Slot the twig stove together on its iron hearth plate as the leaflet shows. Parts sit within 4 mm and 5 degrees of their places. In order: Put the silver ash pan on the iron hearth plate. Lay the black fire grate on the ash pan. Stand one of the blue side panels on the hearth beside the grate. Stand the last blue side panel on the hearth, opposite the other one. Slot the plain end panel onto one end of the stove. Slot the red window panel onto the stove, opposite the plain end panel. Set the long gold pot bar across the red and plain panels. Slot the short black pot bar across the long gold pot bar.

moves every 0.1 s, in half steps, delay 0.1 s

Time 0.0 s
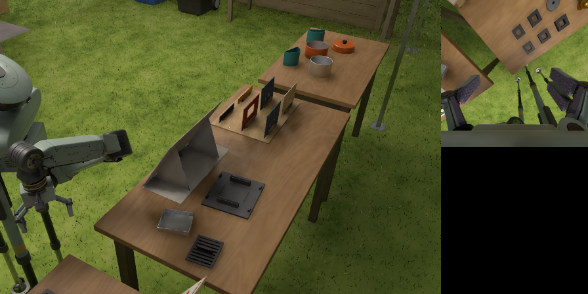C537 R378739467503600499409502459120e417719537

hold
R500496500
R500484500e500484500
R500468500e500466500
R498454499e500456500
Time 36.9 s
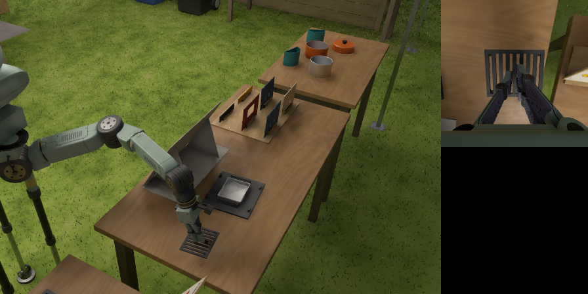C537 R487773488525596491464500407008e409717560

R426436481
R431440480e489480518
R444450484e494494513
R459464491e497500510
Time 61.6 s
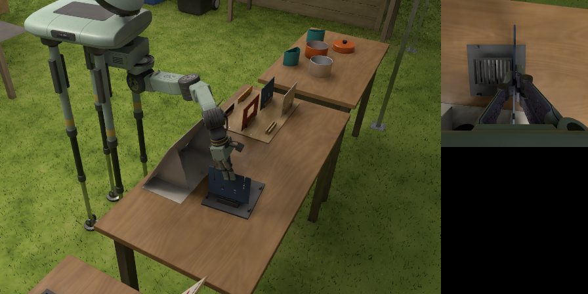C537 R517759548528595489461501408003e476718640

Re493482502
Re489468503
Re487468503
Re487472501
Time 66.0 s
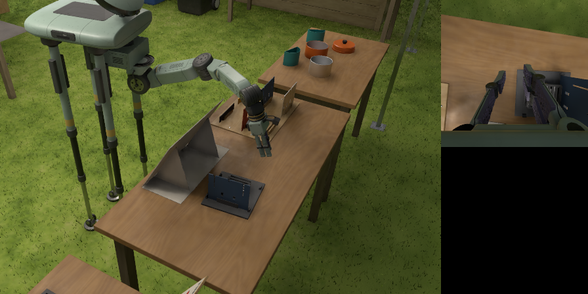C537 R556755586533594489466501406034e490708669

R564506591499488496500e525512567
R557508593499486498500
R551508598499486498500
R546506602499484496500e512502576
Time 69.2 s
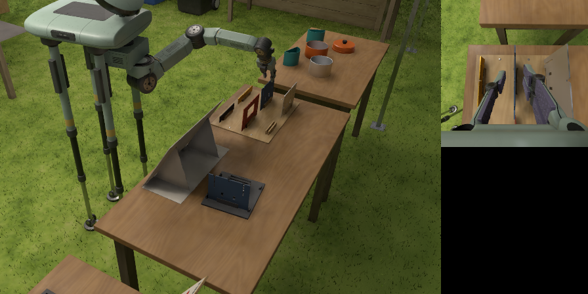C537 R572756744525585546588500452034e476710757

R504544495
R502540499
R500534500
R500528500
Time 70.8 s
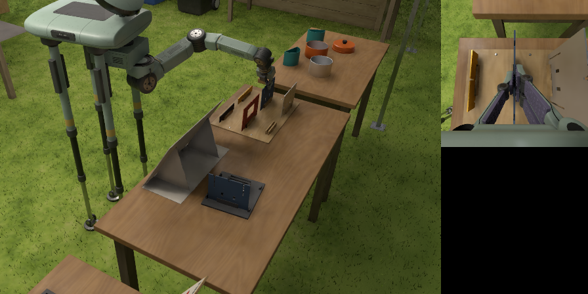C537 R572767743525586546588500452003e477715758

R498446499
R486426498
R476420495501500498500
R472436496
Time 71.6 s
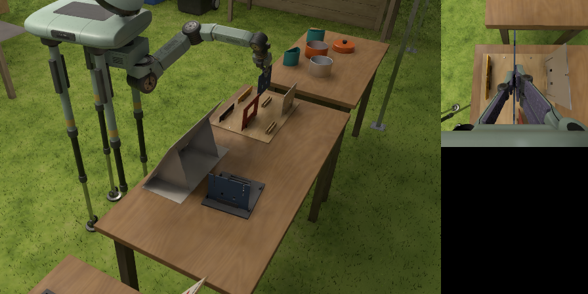C537 R566749743525585546588500452003e472706758

hold
B508499504
B521498512
B537497520
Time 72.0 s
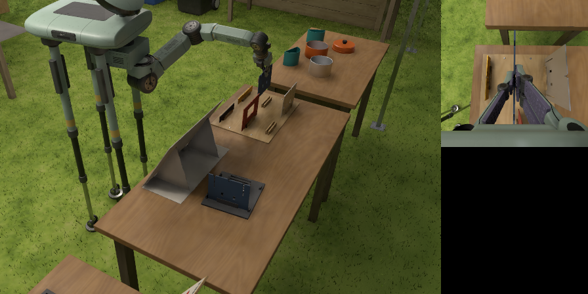C537 R567748744525585546588500453003e473706758

B548497526
B556497530
B558497531
B556497531
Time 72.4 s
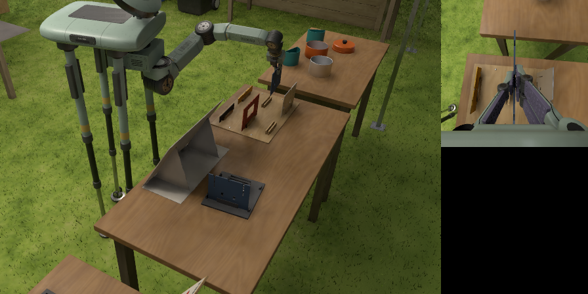C537 R585749753521585548592500460003e488706759

B548497527
B538497521
B524498513
B509499506
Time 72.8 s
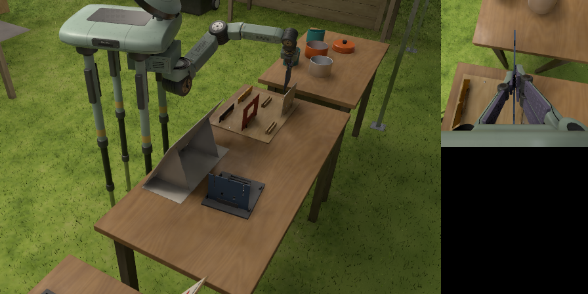C537 R601749762517586549595500467003e504706762

hold
hold
hold
hold
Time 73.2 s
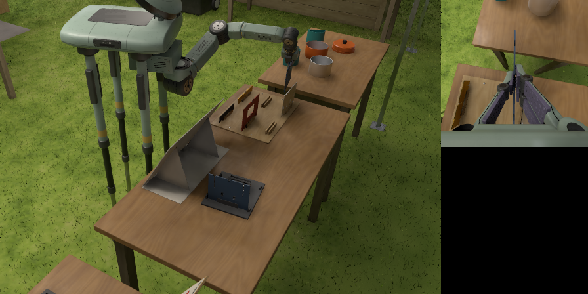C537 R601749763517585549595500468003e506706762

hold
hold
R500464494
R500430485500504500500
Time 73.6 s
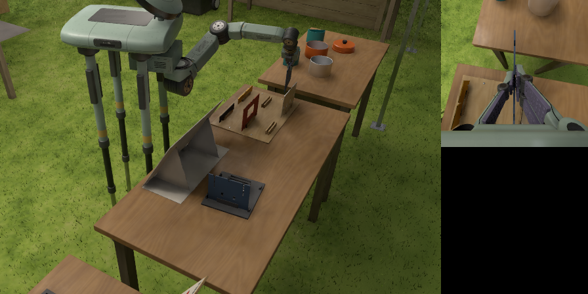C537 R601747763517585549595500468003e506705762

R500410465500510500500e509484484
R497414443500514500500e511488482
R500436421500520500500
R501456402502524499500
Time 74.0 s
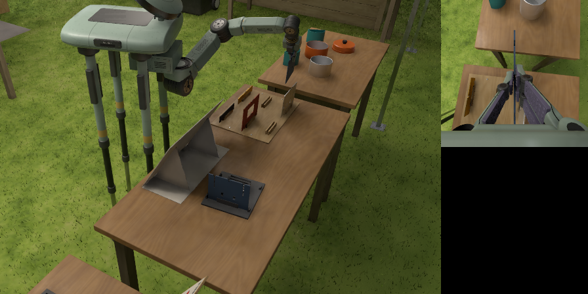C537 R601731754521586547592500460003e507702759

R499476392502526499500
R500492390500526500500
R497504393499528502500
R495508393500528500500
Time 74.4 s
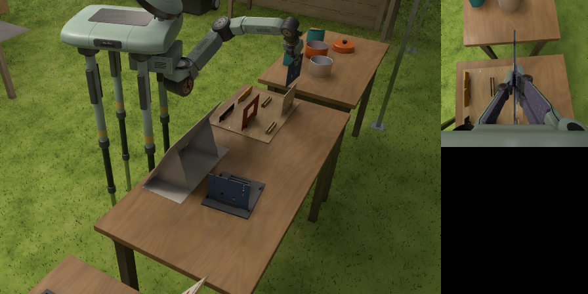C537 R601727730530585543582500442003e510698754

R491508393500526500500
R485508392498528499500
R480508393498528499500
R476510393500526500500e527510478
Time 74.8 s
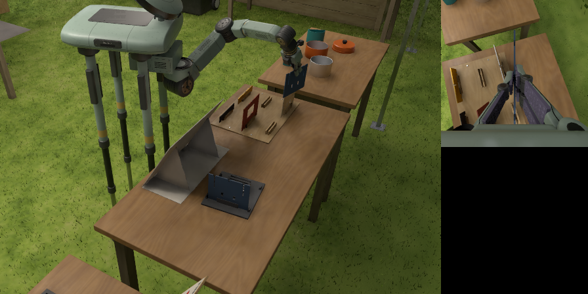C537 R599730707539585535568500426003e514697749

R470512394499526502500e541530478
R467512397499526502500e539528478
R462512398500526500500
R458512399500526500500
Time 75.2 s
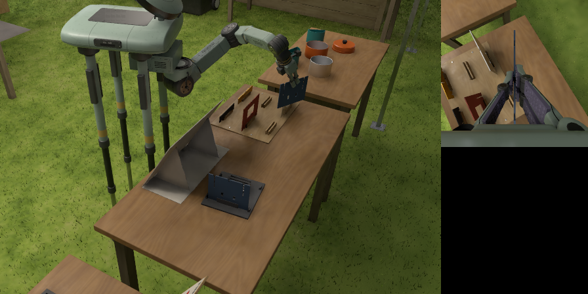C537 R592733683544585527552500414003e521701744

R455512400500526500500
R453512402500526500500
R451510403500526500500
R449510402500526500500
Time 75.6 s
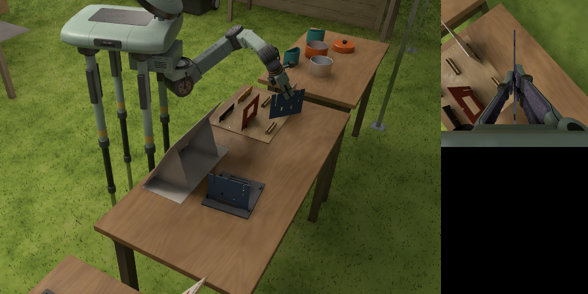C537 R582736662549585518534501406003e526701737

R446510404500524500500
R446510406500524500500e525504449
R444510405499524502500e524504444
R441510406498524501500
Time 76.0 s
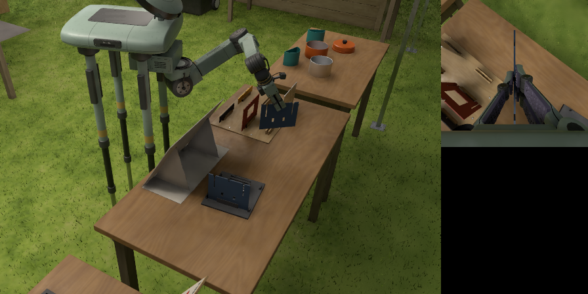C537 R571739640552585509516501401003e531700726

R441508408498524499500e519500439
R439508408500526500500e530524430
R438510410500526500500e528528425
R438510410500524500500e515510425
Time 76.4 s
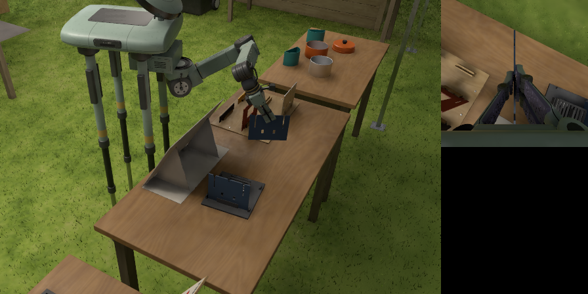C537 R558741620552585499497501400003e537702711

R438508412500524500500e507498425
R436508411500524500500
R435514413500524500500
R437520414498524499500
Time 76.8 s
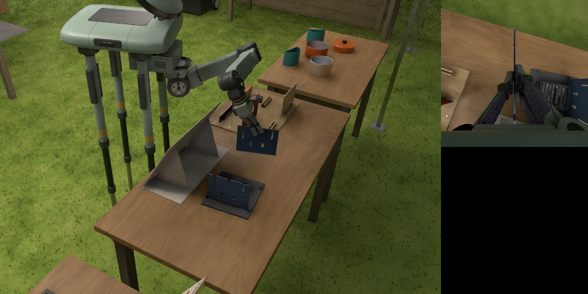C537 R542745598551585489477502403003e539703690

R438532416498522499500
R445542424500520500500
R460546449500514500500
R477544471498510501500
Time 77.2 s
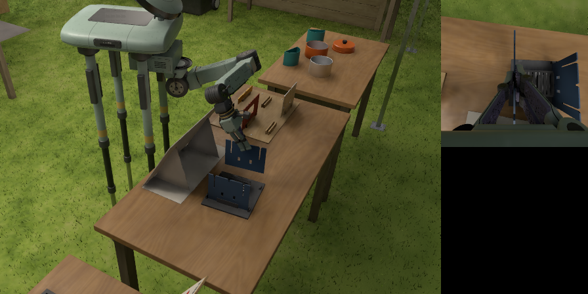C537 R531752583549585483464502407003e538705678

R493526490
R500506500
R499498502
hold
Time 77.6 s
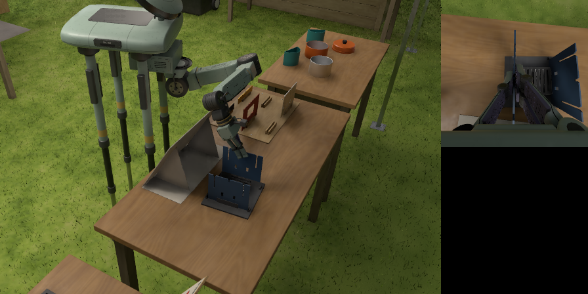C537 R530758581548585480462500408003e538708675

R499498502
R499508504502500499500
R497518503505498497500
R498522501
R498520499500500500500
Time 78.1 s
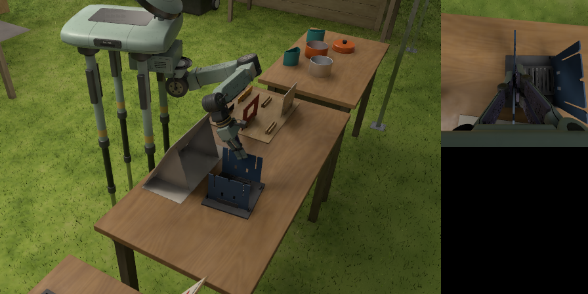C537 R529760581549585482462502408003e538708674

R500518500
R499516502
R499516502
R499516502
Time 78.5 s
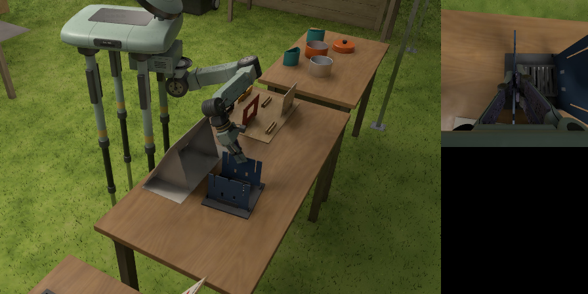C537 R529765581549585482462502408003e539710673

hold
R500500500
hold
hold
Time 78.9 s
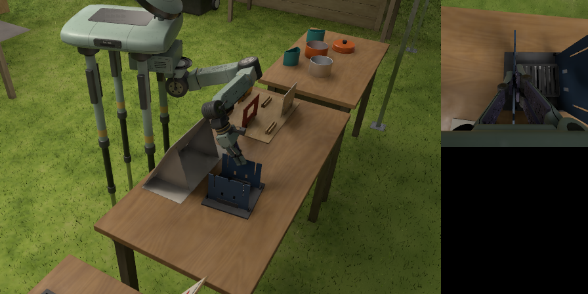C537 R529767581549585482462502407003e539711673

R500500500500500500513
hold
hold
hold
hold
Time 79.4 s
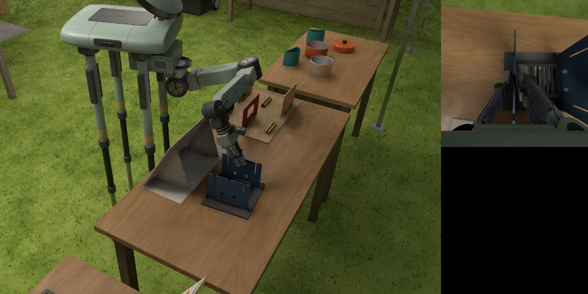C537 R529767581549585482462502407019e539711673

hold
R500494500
R500466500
R501436504500498500515e492478506
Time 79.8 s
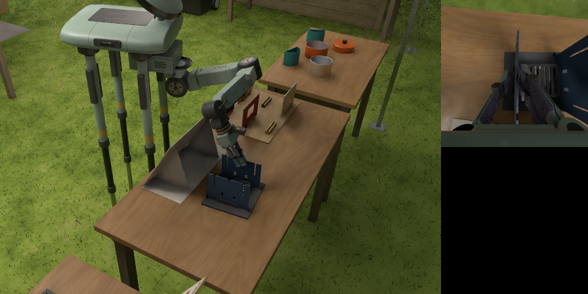C537 R529767581549585482462502407019e539711673

R510420524500494500500e492472521
R525424544500488500500
R539446569500480500500
R546468588502474501500
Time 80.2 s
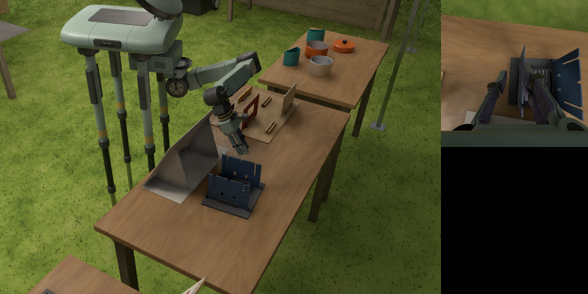C537 R532751586550585484466502406033e538705678

R549486593502474501500
R552494596500474500500
R551498598500472500500
R549498599502472501500e499506579
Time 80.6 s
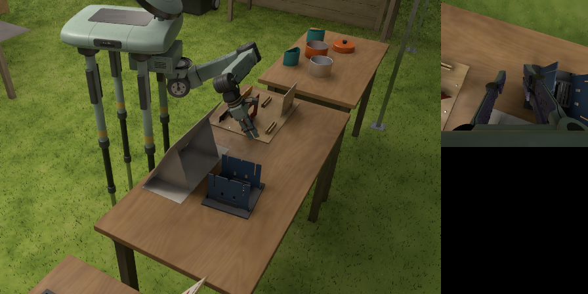C537 R543747606551585494485502401034e539703696

R549498597502472501500
R549498597500472500500
R548498597500472500500
R549498599500472500500
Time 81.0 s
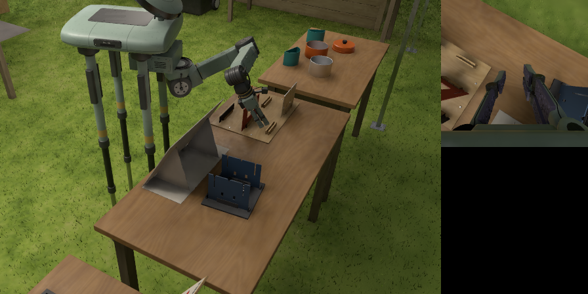C537 R555746631551586506509501400034e536704718

R547500598500472500500
R546500600500472500500e478514569
R547498598502472501500e478514562
R546498600502472501500
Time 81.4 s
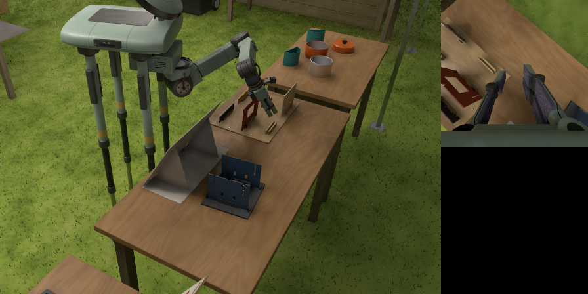C537 R564746650549586514527501404034e533706730

R546498600500472500500
R546496602500470500500
R544498602500470500500
R545498600500472500500
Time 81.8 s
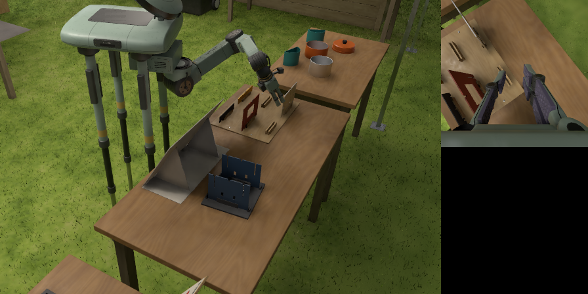C537 R574745672544586524547501412034e526708743

R545498600500472500500e475512539
R543498599500472500500
R545498600501472498500
R542498601501472498500
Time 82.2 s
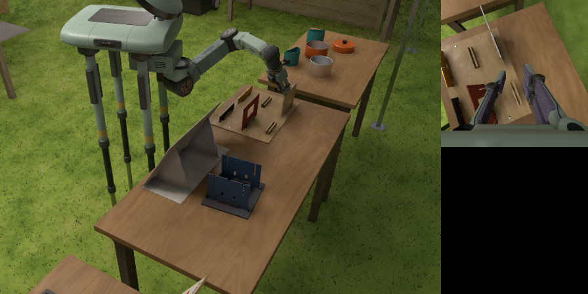C537 R584745694538587533565501424034e520710752

R541500599501472498500
R543506599500472500500
R544516595500472500500
R540526592501474498500
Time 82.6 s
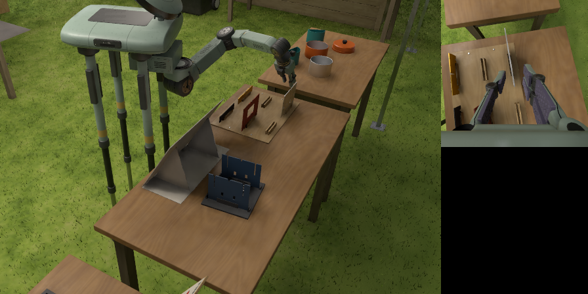C537 R593745716530587540579500439034e516711757

R526536563501482498500
R513542535501490498500
R507528512
hold
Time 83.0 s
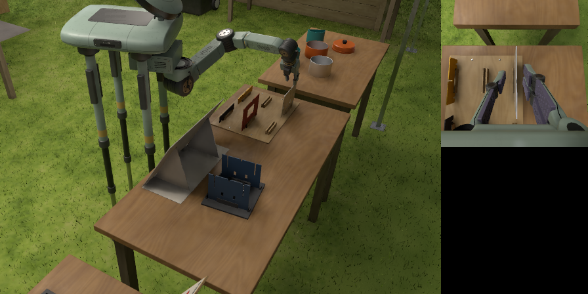C537 R599754731524587544588500452034e515716760

R501500498502500501500
hold
hold
R499520498498500499500e497502503
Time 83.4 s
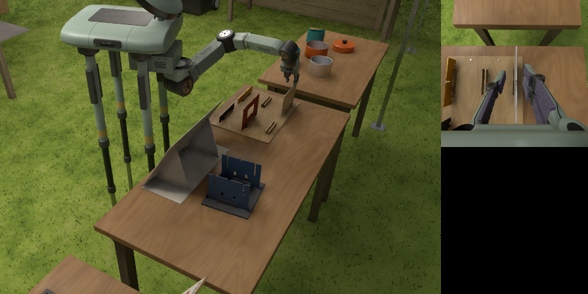C537 R600754731524586544588500452034e515716760

R499542498e495498505
R500550500e496504505
R500546500
R501536498
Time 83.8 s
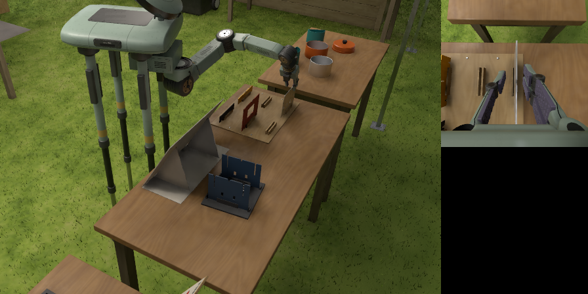C537 R600761731524587544588500452034e515716760

R501528498
R500516500
hold
hold
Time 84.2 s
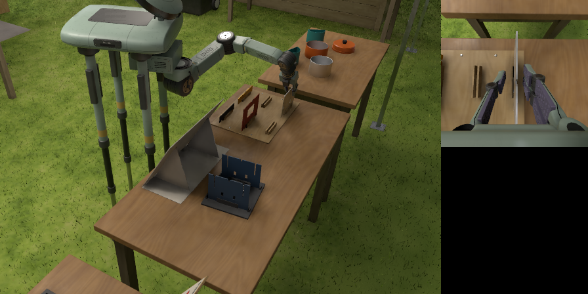C537 R600768731524587544588500452034e515719761

R501500498500500500466
hold
R500500500
hold
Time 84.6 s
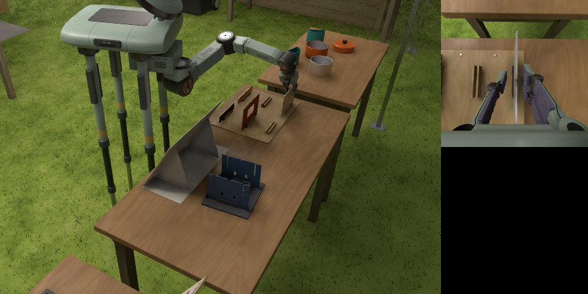C537 R600768731524587544588500452026e515719761

hold
hold
hold
hold
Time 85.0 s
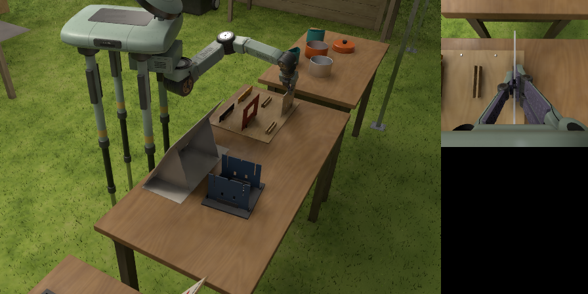C537 R600768731524587544588500452003e515719761

R500496500
R500474500
R500450500
R500442500
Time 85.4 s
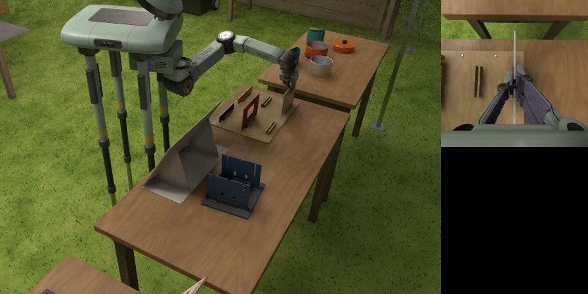C537 R600764731524587544588500452003e515718761

R498450499
R498470499
R500488500500500500500
hold
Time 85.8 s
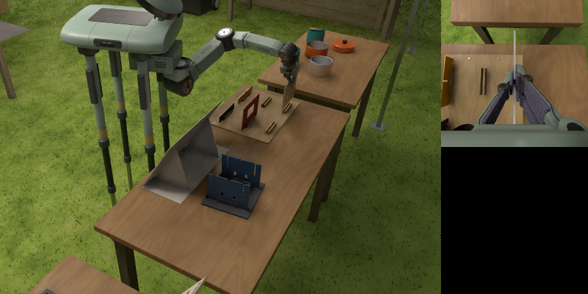C537 R599756731524587544588500452003e514713760

hold
R494468486500508500500
R488438470500516500500
R479432442500528500500
